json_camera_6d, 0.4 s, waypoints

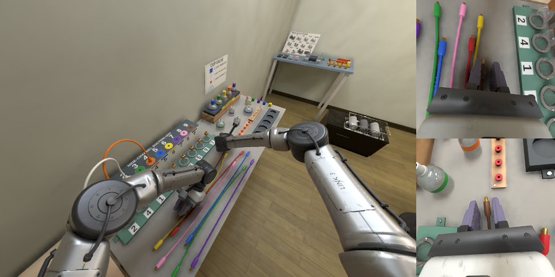R 132 0 811, 37 -12 92, 89 34 -31, 27. L -107 274 539, -54 84 1, -75 -48 46, 20. Base. Camera 611, 0 -69 -73
{"right": {"position": [0.132, 0.000, 0.811], "rotation": [0.270, -0.934, -0.233, 0.888, 0.335, -0.314], "gripper": 0.027}, "left": {"position": [-0.107, 0.274, 0.539], "rotation": [-0.387, -0.240, -0.890, -0.747, -0.484, 0.456], "gripper": 0.020}, "base": [0.000, 0.000, 0.000]}

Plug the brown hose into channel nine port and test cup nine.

{"right": {"position": [0.133, 0.001, 0.812], "rotation": [0.269, -0.934, -0.234, 0.889, 0.334, -0.313], "gripper": 0.027}, "left": {"position": [-0.110, 0.275, 0.544], "rotation": [-0.400, -0.249, -0.882, -0.726, -0.501, 0.471], "gripper": 0.020}, "base": [0.000, 0.000, 0.000]}
